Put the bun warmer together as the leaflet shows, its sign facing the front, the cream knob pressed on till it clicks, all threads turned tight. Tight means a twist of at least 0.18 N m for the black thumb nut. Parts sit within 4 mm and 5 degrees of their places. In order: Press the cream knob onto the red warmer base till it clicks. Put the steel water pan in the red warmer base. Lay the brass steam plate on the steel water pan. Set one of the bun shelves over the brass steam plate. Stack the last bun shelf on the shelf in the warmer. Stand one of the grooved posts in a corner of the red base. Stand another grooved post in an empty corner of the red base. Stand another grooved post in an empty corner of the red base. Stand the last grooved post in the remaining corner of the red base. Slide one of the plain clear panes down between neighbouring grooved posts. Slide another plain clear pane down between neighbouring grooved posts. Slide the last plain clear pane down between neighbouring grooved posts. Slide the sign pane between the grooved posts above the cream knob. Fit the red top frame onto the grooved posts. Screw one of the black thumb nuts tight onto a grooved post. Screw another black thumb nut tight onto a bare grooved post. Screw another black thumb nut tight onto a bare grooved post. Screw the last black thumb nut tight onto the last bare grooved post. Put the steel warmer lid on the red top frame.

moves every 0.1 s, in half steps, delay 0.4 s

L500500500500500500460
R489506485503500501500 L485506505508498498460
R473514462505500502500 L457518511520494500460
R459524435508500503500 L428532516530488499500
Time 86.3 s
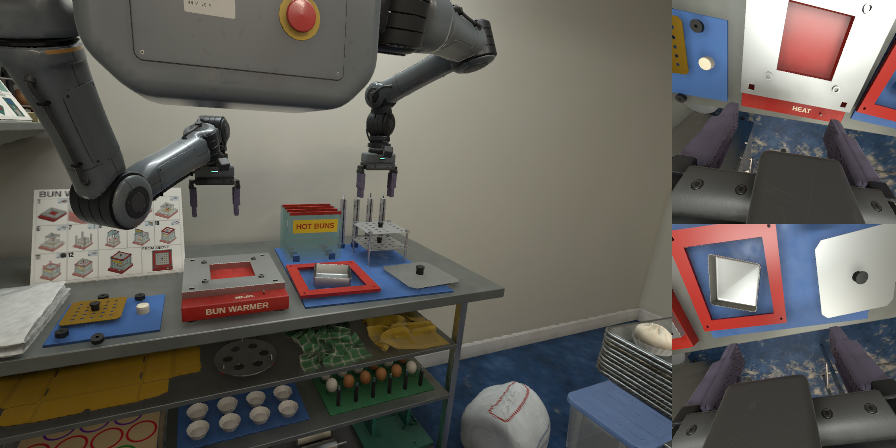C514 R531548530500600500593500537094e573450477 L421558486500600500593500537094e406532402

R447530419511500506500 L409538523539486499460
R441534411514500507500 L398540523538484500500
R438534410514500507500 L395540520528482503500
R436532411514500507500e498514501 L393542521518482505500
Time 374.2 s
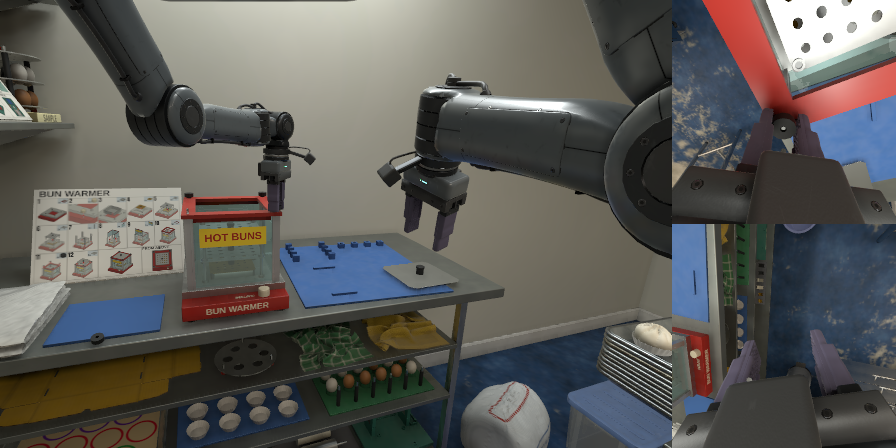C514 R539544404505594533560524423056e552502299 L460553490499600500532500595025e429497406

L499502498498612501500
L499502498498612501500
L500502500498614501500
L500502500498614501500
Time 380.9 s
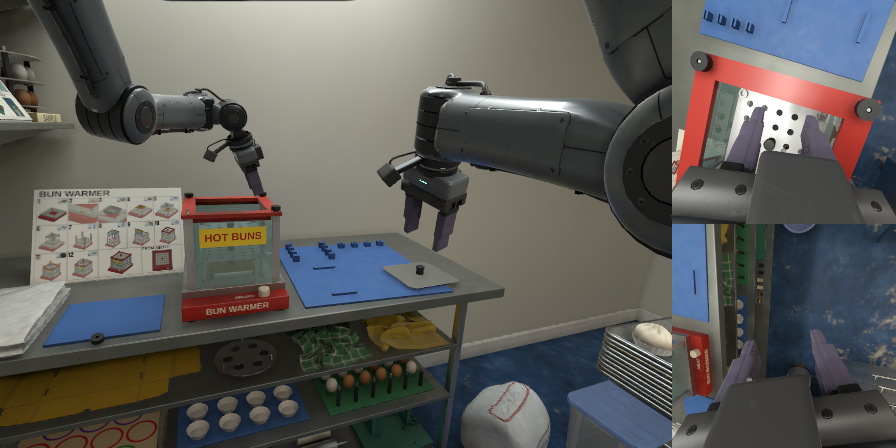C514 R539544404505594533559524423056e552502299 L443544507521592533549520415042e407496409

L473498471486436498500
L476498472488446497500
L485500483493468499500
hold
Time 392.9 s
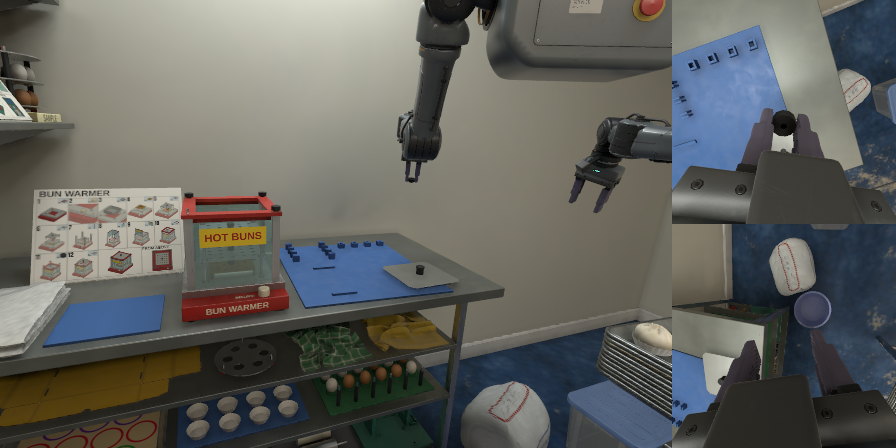C514 R678544507504594533560524424056e692502402 L572543600502597526599502483025e555504500

L434500471497464499500
L407500457496446500500
L393500451496434500500
L388500444496428500500
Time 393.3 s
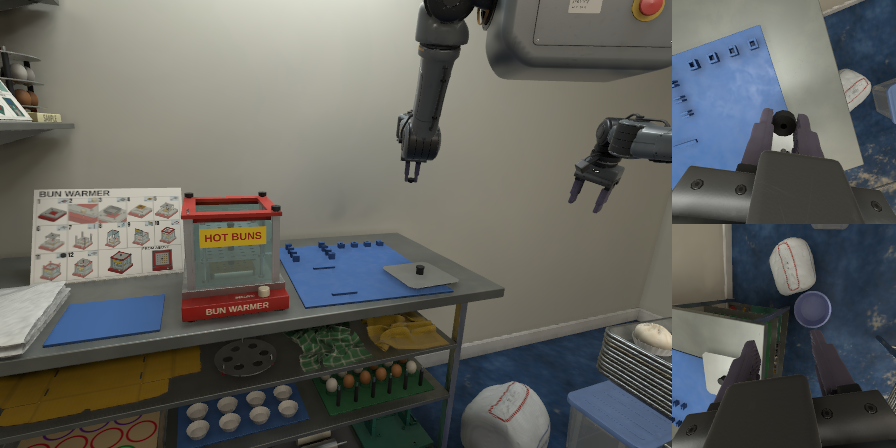C514 R678544507504594533560524424056e692502402 L571543600502597526599502484025e555504500

L391500441497428499500
L393500435497428499500
L392500429496428497500
L393500426496428497500
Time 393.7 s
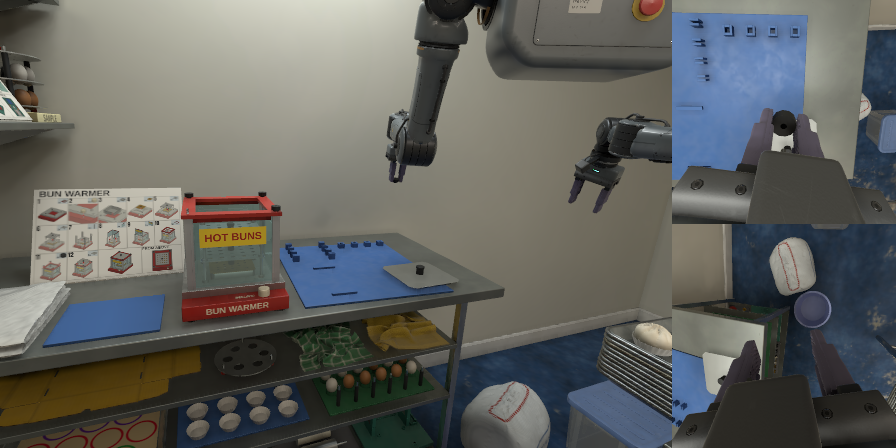C514 R678544507504594533560524424056e692502402 L553543591493597523598502522025e549508492

L396500425496428497500
L398500424498426496500
L399500421498426496500
L402500418498428496500
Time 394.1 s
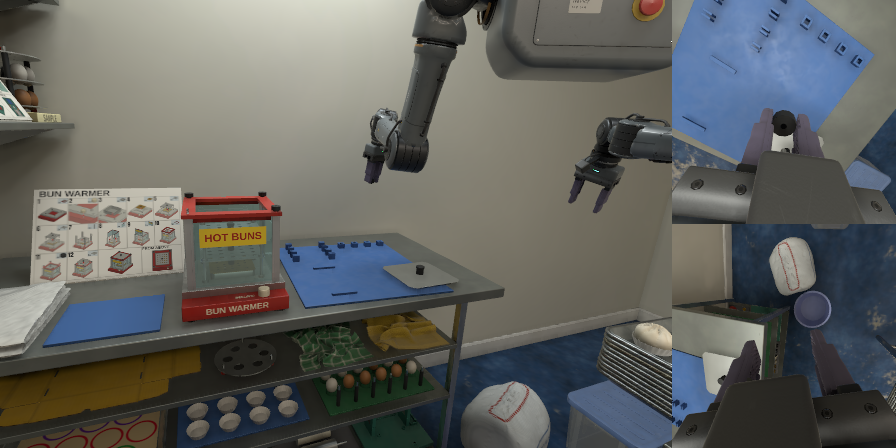C514 R678544507504594533560524424056e692502402 L528543577485598514571501570025e542511482

L404500417500428496500e486502471
L406500418500428496500
L408500417500428496500
L407500415501428497500
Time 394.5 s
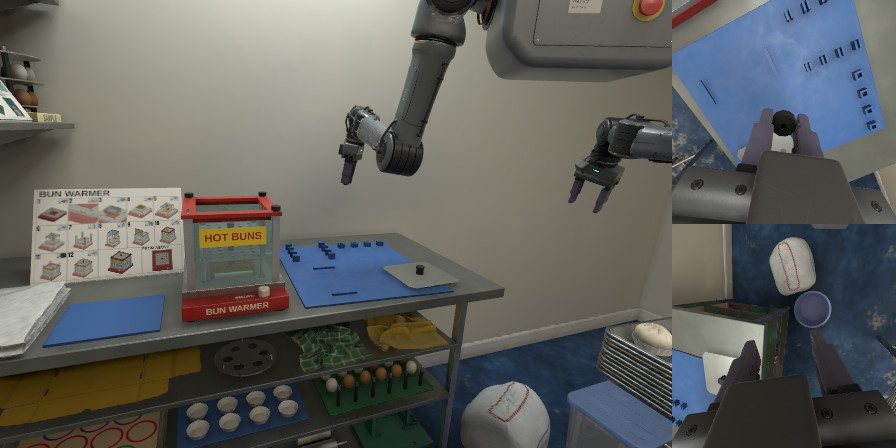C514 R678544507504594533560524424056e692502402 L506543559483599503522501598025e536512473

L409500414503428496500
L409500414503428496500
L410500416504428498500
L410500416502428499500
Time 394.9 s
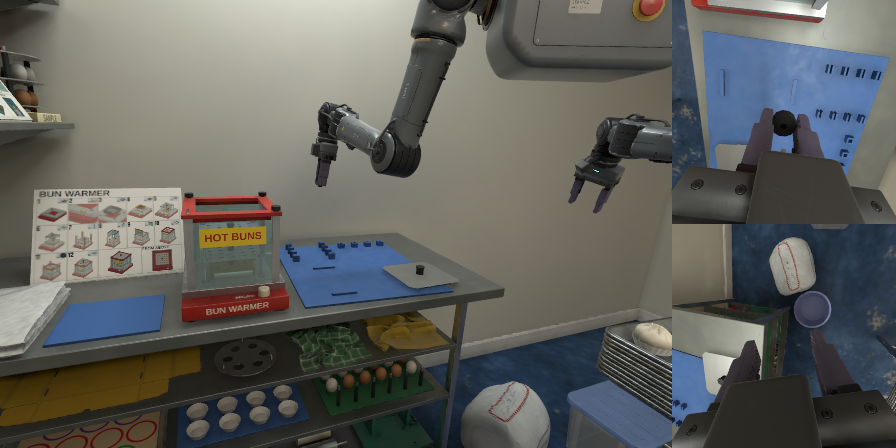C514 R678544507504594533560524424056e692502402 L485542541488599495466500594025e533512467

L411500414504430498500
L409500414504430500500
L410500416504428500500
L408500417504428500500
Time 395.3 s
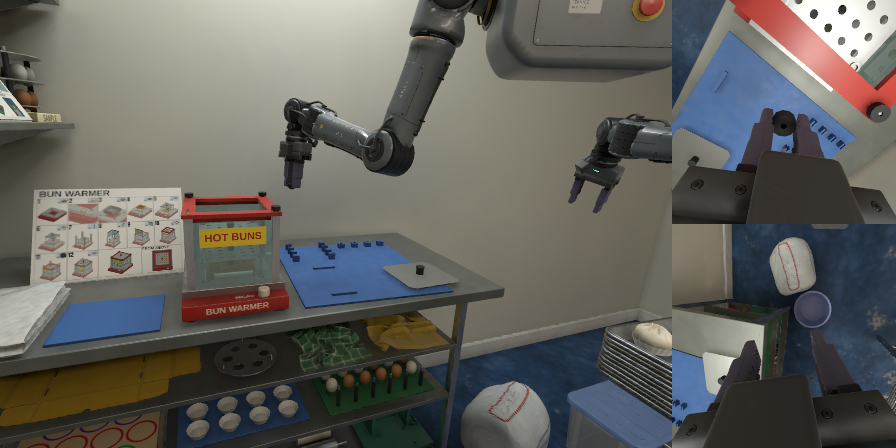C514 R678544507504594533560524424056e692502402 L464542522494600493421500562025e528511463

L407498420503428501500
L405498421503428501500
L404500421504426503500
L405500423504428505500
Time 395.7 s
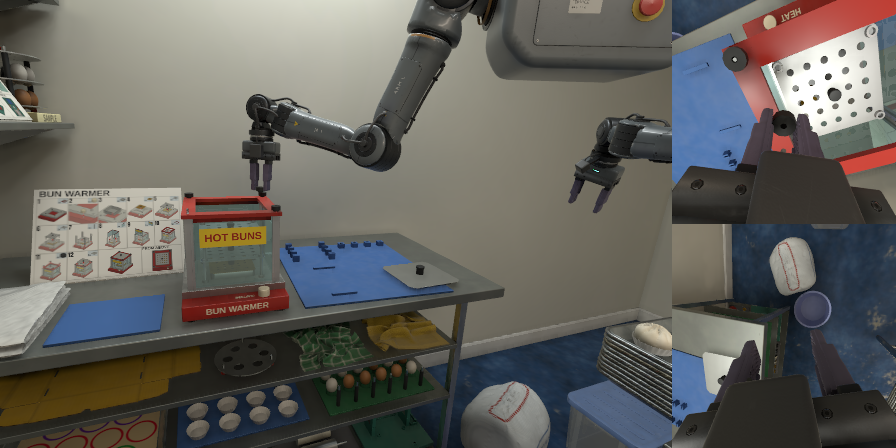C514 R678544507504594533560524424056e692502402 L444543503499600494401500511025e520508462

L408500426503434505500
L430508444500450504500
L456516468499468503500
L481514487500486500500
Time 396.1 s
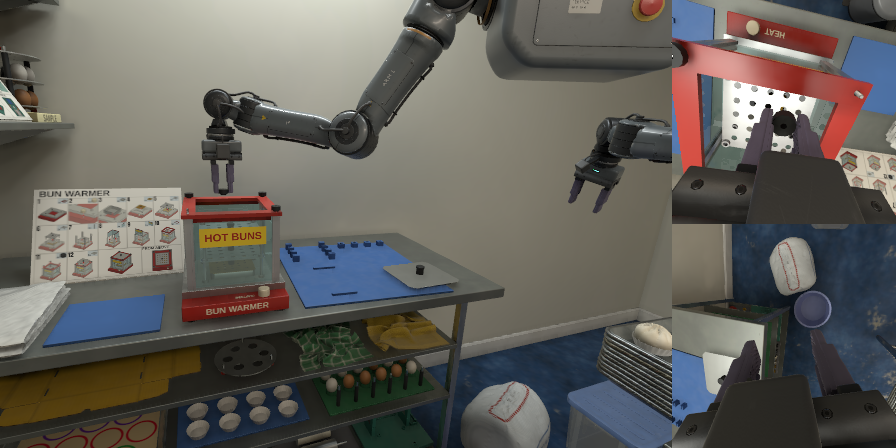C514 R678544507504594533560524424056e692502402 L423543485502600498411501455025e506501463

L494506496
L500502500499500503500
hold
L500500500
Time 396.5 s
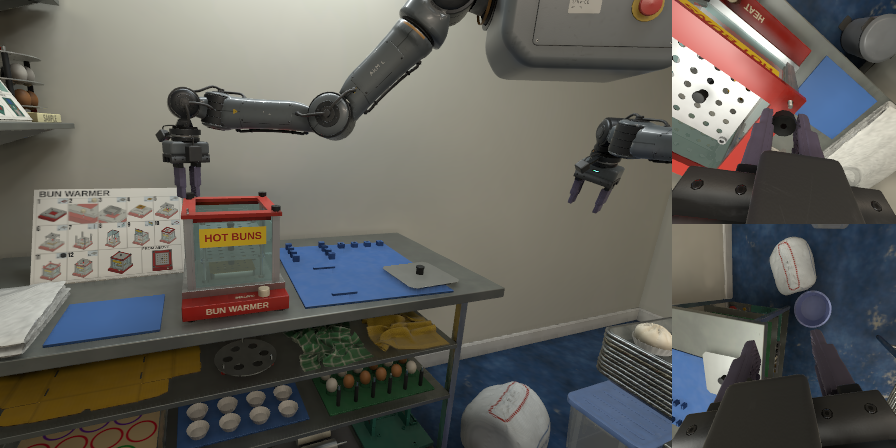C514 R678544507504594533560524424056e692502402 L408544472500600500435500424025e495492466

hold
hold
L500500500
hold
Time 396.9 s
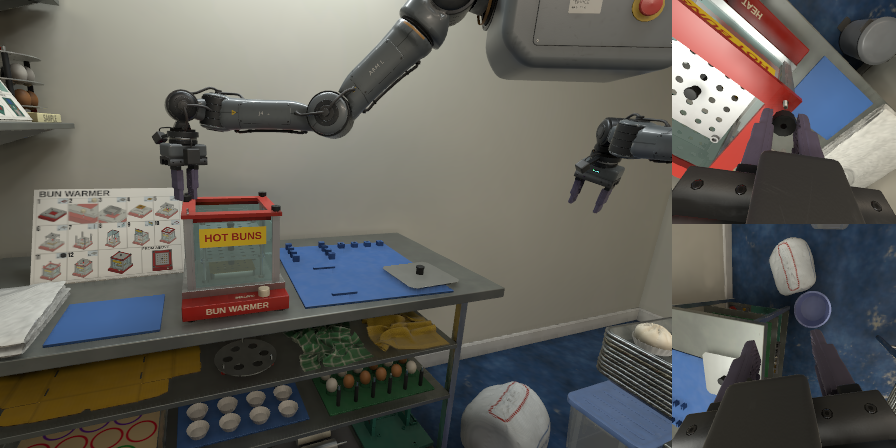C514 R678544507504594533560524424056e692502402 L408545472499600500436500423025e495492466

hold
L499502498
L501506497499500498500
L503510496
L503510496
L503510496
